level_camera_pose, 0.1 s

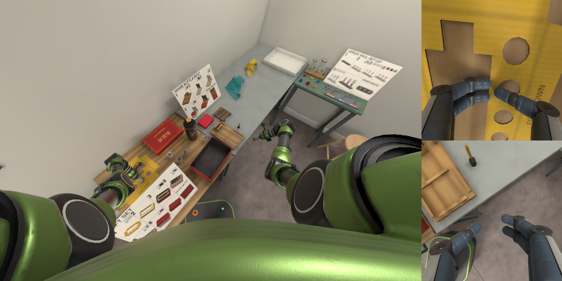R 346 893 501, -12 94 31, 93 0 36, 35, tips 0 -27 146, 12 25 146, -12 25 147. L -500 1003 242, 0 100 0, 80 0 -60, 5, tips 0 12 129, 12 -9 131, -12 -9 131. Base. Camera 1783, 0 88 47, 100 0 0
R586723375488594531593500536035t500500500i500500500m500500500 L375751310500600500580500440005t500500500i500500500m500500500 B500500500

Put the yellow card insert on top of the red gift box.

R584722372490595529593499536044t500492500i500509500m500508500 L375749310500600500580501440000t500492495i500506497m500505497
